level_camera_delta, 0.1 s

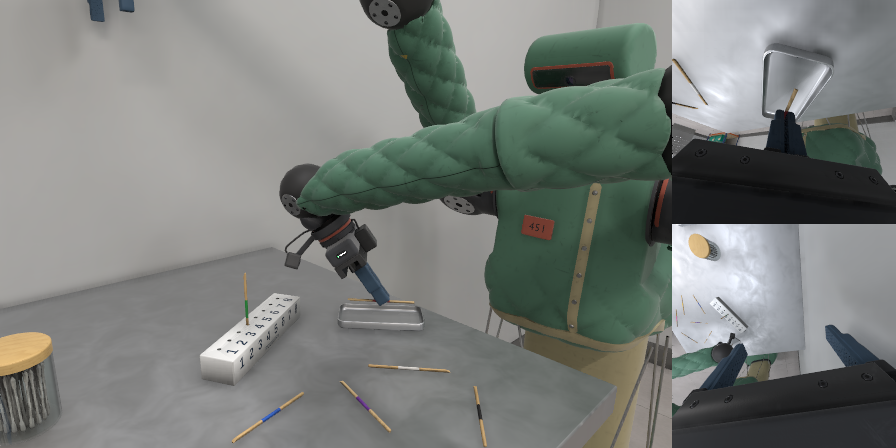R -369 -156 814, 0 100 0, -73 0 69, 110. L 74 299 701, 57 82 -4, 8 -1 100, 2. Camera 345, 0 25 97, 100 0 0

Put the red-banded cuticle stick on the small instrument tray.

R500500500500500500500 L500502501500500500498
